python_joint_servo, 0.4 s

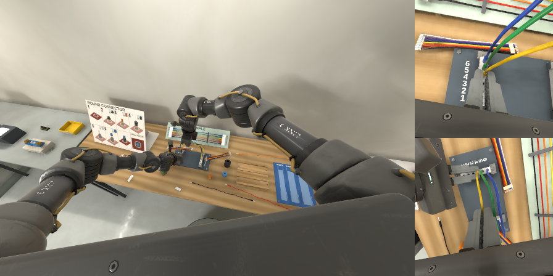R joints 79 -9 -115 52 -57 6 85, 577 37 172, 5 13 -99, 94 -33 1, 2. L joints 58 20 -117 75 -2 -35 99, 585 103 50, 60 -26 -75, -40 -92 -1, 5. Torso joints 923. Base. Camera 120 -10 830, 59 -8 -80, -14 -99 0
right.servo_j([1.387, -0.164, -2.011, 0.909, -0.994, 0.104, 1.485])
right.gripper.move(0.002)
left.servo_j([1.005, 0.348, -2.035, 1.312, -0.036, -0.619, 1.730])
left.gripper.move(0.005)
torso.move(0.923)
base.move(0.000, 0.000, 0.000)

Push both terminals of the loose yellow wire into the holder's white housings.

right.servo_j([1.389, -0.162, -2.009, 0.914, -0.996, 0.103, 1.487])
right.gripper.move(0.000)
left.servo_j([1.010, 0.352, -2.024, 1.322, -0.072, -0.619, 1.739])
left.gripper.move(0.000)
